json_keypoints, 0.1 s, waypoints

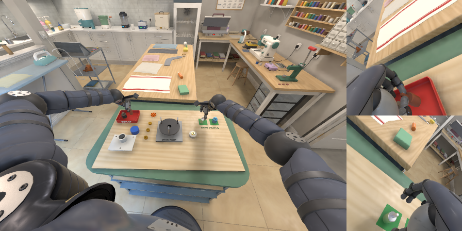R 714 47 95, 0 0 -100, 92 39 0, 59, tips 15 9 125, 24 84 126, 6 84 125, -10 40 66, -21 39 59. L 567 543 93, 0 0 -100, -85 -53 0, 0, tips 17 -36 106, 19 -54 108, 7 -45 62, -10 -42 56, -22 -41 51. Base. Head 22 46. Camera 125 31 651, 65 26 -72, 38 -93 0
{"right": {"points": [714.1, 47.4, 214.7, 677.8, 31.8, 94.7, 750.7, 63.0, 94.8], "thumb": [14.7, 9.4, 124.6], "index": [23.8, 83.7, 125.6], "middle": [6.2, 83.6, 125.4], "ring": [-9.7, 40.0, 66.0], "little": [-21.0, 38.7, 59.2]}, "left": {"points": [566.8, 543.6, 213.0, 558.1, 538.1, 93.1, 575.0, 548.8, 93.0], "thumb": [17.2, -35.5, 105.9], "index": [18.8, -53.7, 108.0], "middle": [6.6, -44.9, 62.5], "ring": [-10.3, -41.9, 56.0], "little": [-21.8, -41.4, 51.1]}, "base": [0.0, 0.0, 0.000], "head": [0.385, 0.799]}

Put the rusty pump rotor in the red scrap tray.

{"right": {"points": [714.1, 47.9, 214.5, 677.2, 31.9, 94.6, 750.5, 63.5, 94.4], "thumb": [14.8, 9.4, 124.5], "index": [23.7, 83.9, 125.6], "middle": [6.2, 83.8, 125.4], "ring": [-9.8, 40.1, 65.5], "little": [-21.6, 38.8, 58.0]}, "left": {"points": [567.9, 542.7, 192.0, 559.1, 537.3, 72.0, 576.1, 548.0, 71.9], "thumb": [18.1, -40.0, 102.9], "index": [19.8, -49.0, 104.8], "middle": [6.6, -44.4, 62.8], "ring": [-10.0, -41.8, 56.2], "little": [-21.1, -40.8, 51.5]}, "base": [0.0, 0.0, -0.001], "head": [0.391, 0.797]}
